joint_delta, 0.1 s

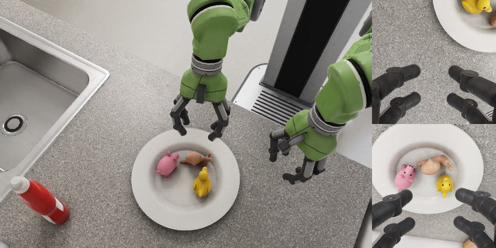R joints -7 50 31 48 133 137 29, 727 -94 165, 35 12 -93, -33 94 0, 47, tips 18 -31 147, 18 32 147, -18 31 147, -18 -31 147. L joints -7 53 49 15 135 134 -162, 707 107 164, 19 -10 -98, -51 -86 -1, 30, tips 19 23 146, 18 -23 147, -18 -23 147, -18 24 147. Torso joints 659. Camera 1043 65 827, -41 -25 -88, -51 86 -1

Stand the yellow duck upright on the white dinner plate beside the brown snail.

done
